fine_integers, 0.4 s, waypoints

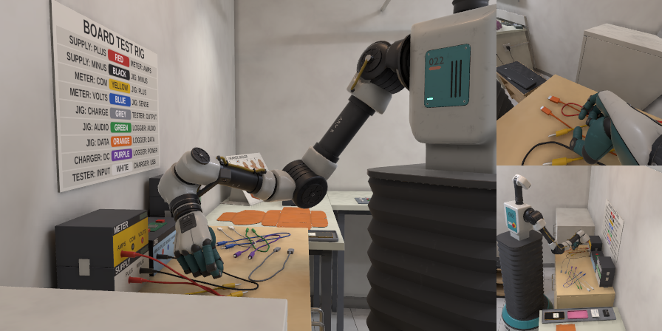R 414 -255 917, -35 26 -90, 59 81 0, 6, tips 18 32 106, 18 62 108, 6 43 74, -10 40 66, -21 39 60. Base. Camera 823 428 1198, -57 -82 -8, -82 57 -1
41379,-25498,91729,-8406,-25694,-1984,589,1768,3193,10605,1836,6215,10768,639,4348,7379,-967,4028,6603,-2089,3863,5989,0,0,0

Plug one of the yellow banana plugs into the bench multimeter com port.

40862,-25108,90547,-4491,-26591,-1083,613,1777,3252,10595,1836,6210,10762,637,4370,7353,-972,4038,6614,-2061,3855,5982,6,8,2
